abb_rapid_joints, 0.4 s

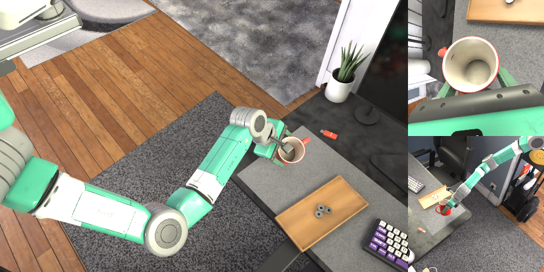R joints 52 44 -69 82 17 -73 91, 638 -160 92, 52 -26 -82, -83 -37 -41, 76. Torso joints 171. Base. Camera 121 -469 947, 34 48 -81, 78 -62 -4
MoveAbsJ [52.1,44.5,-69.0,82.4,16.8,-73.4,91.3], vmax, fine, tool0;
g_MoveTo 76.3;
Set_torso [170.7];
Set_base [0.0,0.0,0.0];

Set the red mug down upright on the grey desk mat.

MoveAbsJ [45.1,49.2,-78.8,77.0,9.5,-81.0,83.9], vmax, fine, tool0;
g_MoveTo 66.3;
Set_torso [169.8];
